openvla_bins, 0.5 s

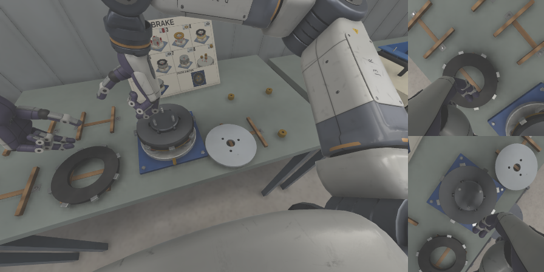R -184 -73 352, -74 54 40, 62 33 71, 70, tips 15 4 125, 24 89 126, 7 89 125, -10 40 66, -22 39 60. L -330 -7 384, 73 23 64, 63 -58 -51, 70, tips 15 -4 124, 24 -89 126, 7 -89 125, -10 -40 66, -21 -39 60. Base. Head -17 53. Camera 475, 0 -61 -80

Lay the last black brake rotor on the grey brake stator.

77 191 172 128 129 129 185 128 128 128 128 128 128 128 128 128 128 128 128 128 128 128 59 175 139 127 130 129 185 128 128 128 128 128 128 128 128 128 128 128 128 128 128 128 128 128 128 128 128
